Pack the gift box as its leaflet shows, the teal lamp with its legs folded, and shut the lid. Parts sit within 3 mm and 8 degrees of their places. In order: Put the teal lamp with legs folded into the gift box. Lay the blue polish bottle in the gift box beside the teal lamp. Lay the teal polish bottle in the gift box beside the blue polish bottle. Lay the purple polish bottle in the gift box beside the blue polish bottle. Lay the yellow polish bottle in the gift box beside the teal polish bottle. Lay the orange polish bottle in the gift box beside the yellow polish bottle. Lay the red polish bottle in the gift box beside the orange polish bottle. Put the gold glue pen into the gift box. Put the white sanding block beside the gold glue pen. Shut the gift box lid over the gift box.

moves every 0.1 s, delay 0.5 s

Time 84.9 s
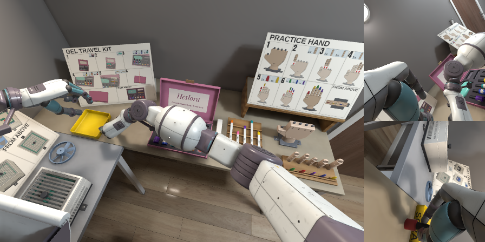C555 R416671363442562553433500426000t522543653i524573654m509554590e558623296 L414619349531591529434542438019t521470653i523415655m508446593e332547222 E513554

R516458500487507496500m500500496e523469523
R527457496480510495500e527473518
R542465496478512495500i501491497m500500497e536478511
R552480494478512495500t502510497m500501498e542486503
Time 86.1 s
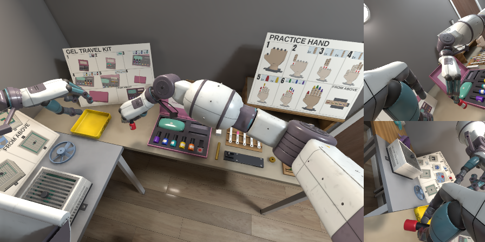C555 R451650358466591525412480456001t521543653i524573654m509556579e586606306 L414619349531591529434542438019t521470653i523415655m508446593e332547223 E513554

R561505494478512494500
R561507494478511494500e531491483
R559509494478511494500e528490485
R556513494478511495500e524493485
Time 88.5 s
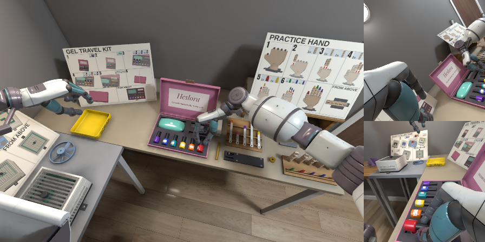C555 R526676347483579441404500528001t521543653i524573654m509556578e621606285 L414619349531591529434542438019t521470653i523415655m508446593e332547223 E513554

Rt500498500i500501500
Rt500496500i500503500
Rt500495500
Rt500495501
hold
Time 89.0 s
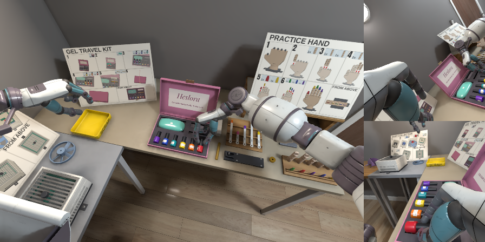C555 R526676347483579441404500528003t521543653i524575655m509556578e621606285 L414619349531591529434542438019t521470653i523415655m508446593e332547223 E513554

Rt499497501
Rt499498500i500499500
hold
hold
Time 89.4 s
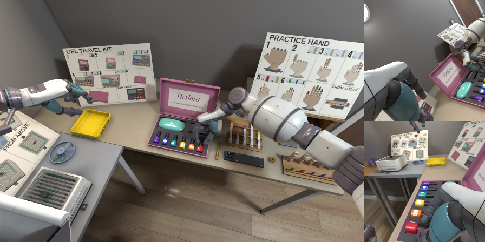C555 R526676347483579441404500528006t522540652i524577655m509556578e621606285 L414619349531591529434542438019t521470653i523415655m508446593e332547223 E513554

R501488500t499499500
R502475499501499500500
R507464499503499500500i500501500m500499505
R512463497504499500500i499502500e522482494
R513468497505499500500m500499510e521482494
R511477497504499500500m500500506
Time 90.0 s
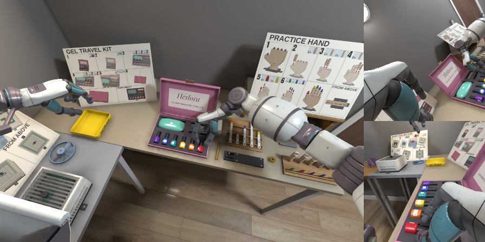C555 R526675347483579441404500528010t521537653i524577655m509556578e621606285 L414619349531591529434542438019t521470653i523415655m508446593e332547223 E513554

R506489499m500501505
Rm500500503
R499500501m500500503
hold
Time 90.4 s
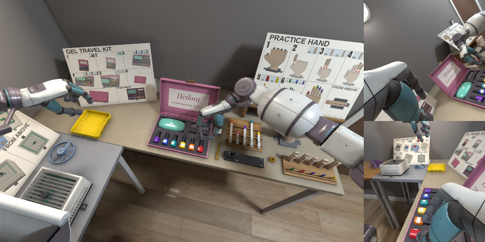C555 R530659347484583446404499526010t521536653i523579655m509555584e630599283 L414619349531591529434542438019t521470653i523415655m508446593e332547223 E513554

Rm500500502
Rm500500502
Rt500499501i499503501
Rt500488503i499515503
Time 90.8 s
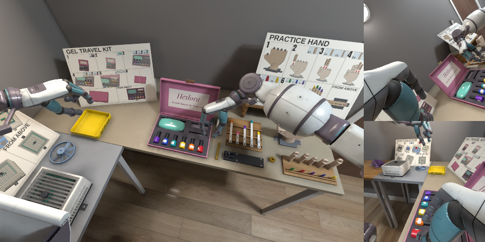C555 R532657346485583447403499526011t521536653i523579655m509555590e632597282 L414619349531591529434542438019t521470653i523415655m508446593e332547223 E513554

R500500500t500471503i498532502
Rt501462500i499538499
Rt501463496i500534495
Rt500475495i500520495
Rt500487497
Ri500506498
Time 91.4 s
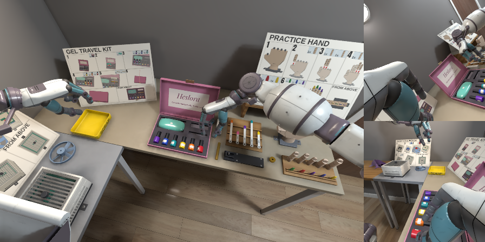C555 R532656347485583447403498526021t521530655i522589657m509555593e632597283 L414619349531591529434542438019t521470653i523415655m508446593e332547223 E513554

hold
R501500499502500500500t500509501i500496500
R504499498505499499500t500513502i500492501
R507498497509499499500t500515501i500489500
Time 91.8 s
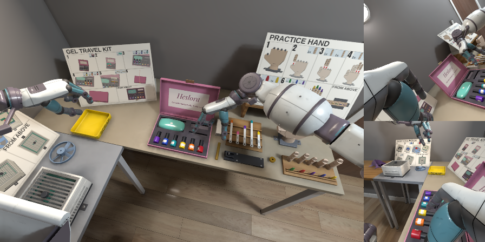C555 R532656346485583447403498526077t521491653i522623655m509555593e632597283 L414619349531591529434542438019t521470653i523415655m508446593e332547223 E513554

R509497497512498499500t500512500i500494498
R510497495514498499500t500511500i500497498
R511497495515497499500t500510500i500497499
R511499495515497499500t500509496i499494500
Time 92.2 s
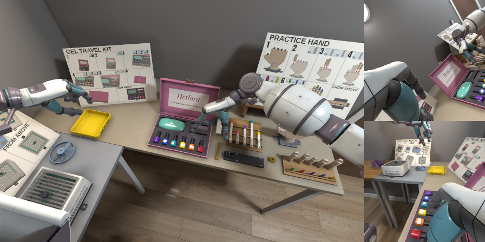C555 R532656346485584449403498526076t522491653i522621655m509555593e633597281 L414619349531591529434542438019t521470653i523415655m508446593e332547222 E513554

R511501496515497499500t501510489i500491496
R512504495515498499500t502510484i501489490e516495480
R512507495514498499500t502507486i502490485e515496479
R511512496512498500500t501506490i502491485e511500482
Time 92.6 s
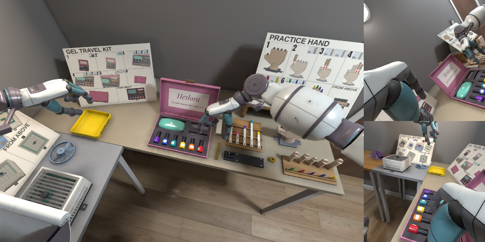C555 R536656346487592462403496523057t522505653i522611655m509555593e638595277 L414619349531591529434542438019t521470653i523415655m508446593e332547223 E513554

R508517497508498500500t500507495i502491490
R506519498505499500500t500508497i502491495
R506518499t500508499i501490499
R506519498502500499500t501507500i501495500
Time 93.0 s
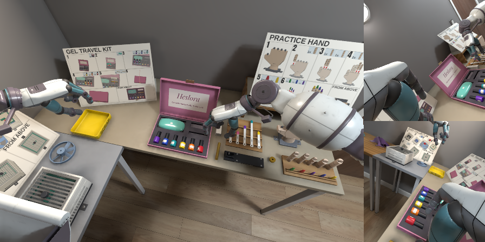C555 R541657345490599486402492517036t523520641i522599648m509555593e647593266 L414619349531591529434542438019t521470653i523415655m508446593e332547222 E513554

R505519498503499499500t500505500i500496500
R505516499503499500500t500501500
R504514499502500500500
R503509499t500497500i500499500
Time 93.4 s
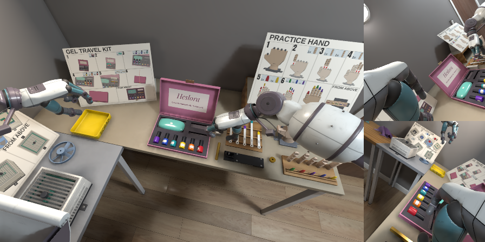C555 R544662344490599497401490514024t524527634i525589635m509555593e648594262 L414619349531591529434542438019t521470653i523415655m508446593e332547222 E513554

R501504500t500500499i500497499m500499499
Rt500501500i500500501m500499500
Ri500499500
Rt500501500i500501500
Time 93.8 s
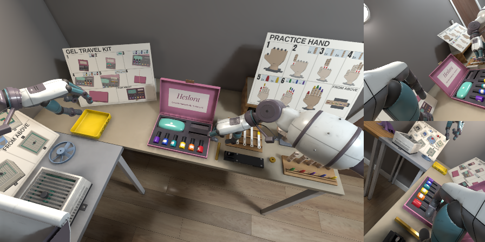C555 R547671343490600500401490513014t524534634i526582635m509555593e648598259 L414619349531591529434542438019t521470653i523415655m508446593e332547222 E513554

R500504500t500501500i500501500
R499510500
R498515499
R498515499
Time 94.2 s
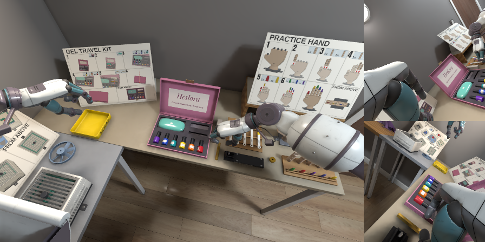C555 R548673343491600501401491513013t524534633i526581636m509554592e648598258 L414619349531591529434542438019t521470653i523415655m508446593e332547222 E513554

R499514500
R500512501
R499511500
R498511500
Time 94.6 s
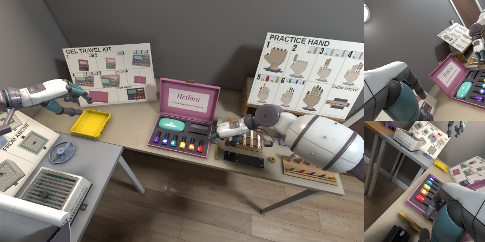C555 R547677343491600501401491513013t524534633i526582635m509554593e647600258 L414619349531591529434542438019t521470653i523415655m508446593e332547222 E513554

R499509500
Re500498501
hold
hold
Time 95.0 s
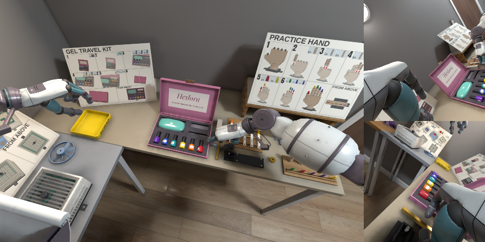C555 R547682343491600501401491513013t524534633i526582635m509554593e645602258 L414619349531591529434542438019t521470653i523415655m508446593e332547222 E513554

Rt500503500i500497500
Rt500505500i500495500
hold
Ri500495500
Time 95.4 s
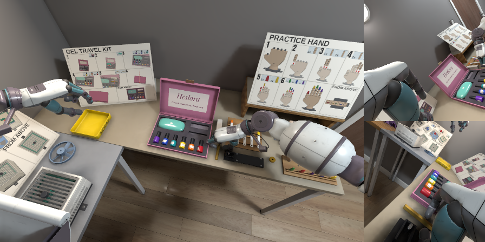C555 R547684344490600501401490513012t524534633i526581635m509554593e645603259 L414619349531591529434542438019t521470653i523415655m508446593e332547223 E513554

Ri500495500
Rt500501500i500495500
Rt500503500i500495500
Rt500504500i500495500
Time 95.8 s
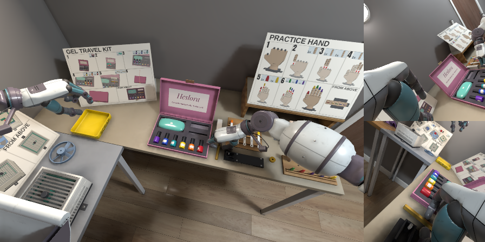C555 R547684344490600501401490513008t524538633i526577635m509554593e645603259 L414619349531591529434542438019t521470653i523415655m508446593e332547223 E513554

Rt500504500i500495500
Rt500500499i500499499
Rt501502498i501498498m500500498
Rt501503498i501497498m500499496
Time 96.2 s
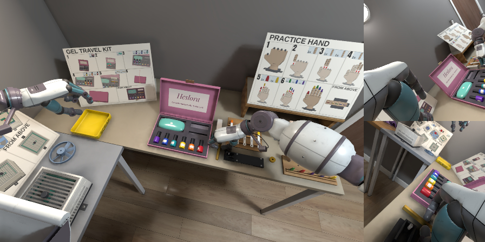C555 R547684343491600501401491513002t524540633i527571635m509554593e645603259 L414619349531591529434542438019t521470653i523415655m508446593e332547223 E513554

Rt501504499
Rm500500496
Rm500500496
Ri500496498m500500496
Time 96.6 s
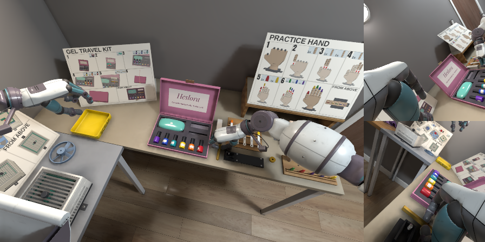C555 R547684344491600501401491513000t524541633i527569636m509554593e645603259 L414619349531591529434542438019t521470653i523415655m508446593e332547223 E513554

Rt500504499m500500496
R500495500m500500497
R499486501
R496471504500504500500m500501498
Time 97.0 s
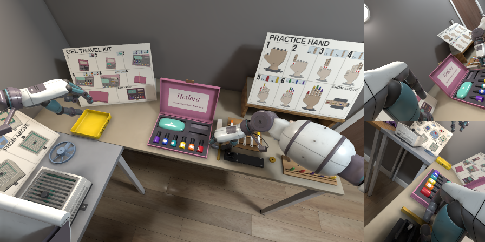C555 R547684344491600501401491513000t524542633i528569635m509553588e645603259 L414619349531591529434542438019t521470653i523415655m508446593e332547223 E513554

R492455507500509500500
R489448509500515499500
R488452509499521499500
R488464508498525500500
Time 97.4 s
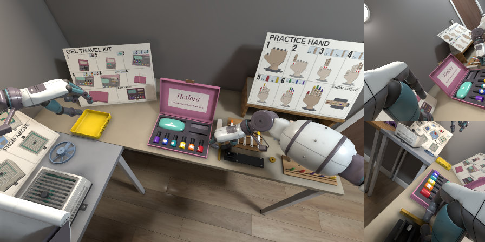C555 R546683343491600501401491513000t524543633i527568635m509553583e645602259 L414619349531591529434542438019t521470653i523415655m508446593e332547223 E513554

R490478507499527500500
R493490506499528499500
R494497505499528499500
R494499505499528499500
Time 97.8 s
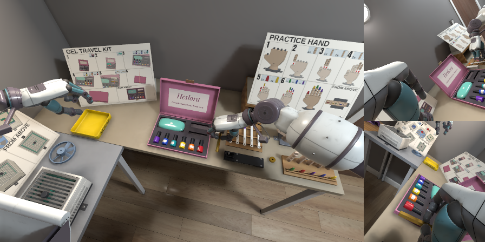C555 R542662347492600502406492534000t524543633i527568635m509554581e649595260 L414619349531591529434542438019t521470653i523415655m508446593e332547223 E513554

R493500504499528499500
R493501504499528498500
R494502504499529498500
R494504505499529498500e475527505
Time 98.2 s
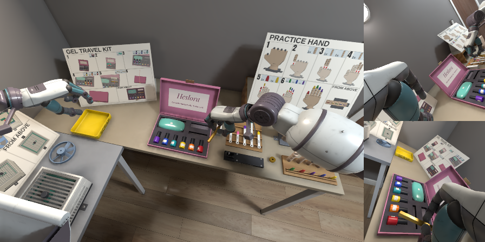C555 R539655350494600502427494569000t524543633i527568635m509554581e648598258 L414619349531591529434542438019t521470653i523415655m508446593e332547223 E513554

R493508505499528497500e471527509
R491516506499527497500e466530509
R490526507499526497500e462532507
R489534507499521498500e464529505
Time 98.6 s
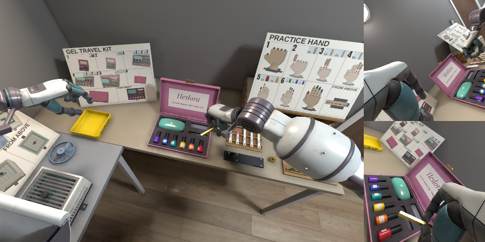C555 R536655351496600502457497590000t524543633i527568635m509554581e643606257 L414619349531591529434542438019t521470653i523415655m508446593e332547223 E513554

R490536507499515498500e470523502
R492535506500510498500e476518501
R493532504500507498500e480514500
R495524502500505499500
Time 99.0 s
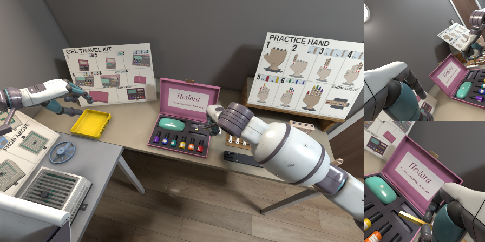C555 R533660354498600501497499600000t524543633i527569635m509554581e631618259 L414619349531591529434542438019t521470653i523415655m508446593e332547223 E513554

R497511501
hold
R500501499
hold
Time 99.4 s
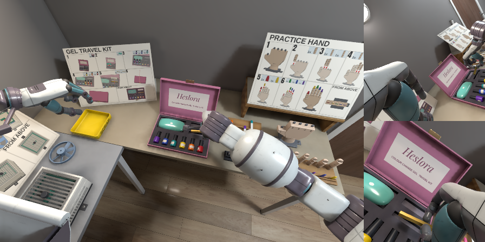C555 R530674357499600500518500598000t524543633i527569635m509554581e618628260 L414619349531591529434542438019t521470653i523415655m508446593e332547222 E513554

R499500501499501499500
R498501502498502498500
R497502502498502498500
R498505501
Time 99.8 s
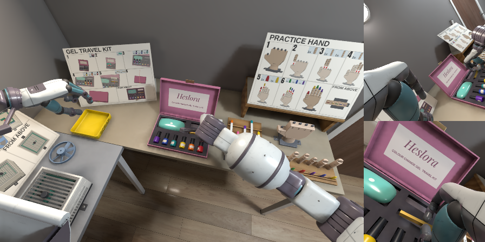C555 R529678358500600501521499598000t524543633i527569635m509554581e615631260 L414619349531591529434542438019t521470653i523415655m508446593e332547223 E513554

R499505500500501500500
R499504500
hold
hold
